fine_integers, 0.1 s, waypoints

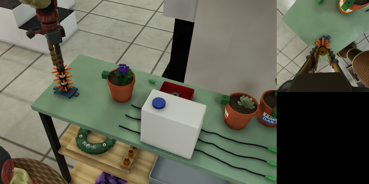R 572 285 176, -1 0 -100, -53 -85 1, 30. Base. Camera -65 -453 914, 62 34 -70, 49 -87 1
57207,28526,17561,30165,-8563,-152,2954,0,0,0

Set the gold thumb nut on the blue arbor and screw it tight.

57203,28646,17464,23713,-20512,-75,2621,72,-21,0
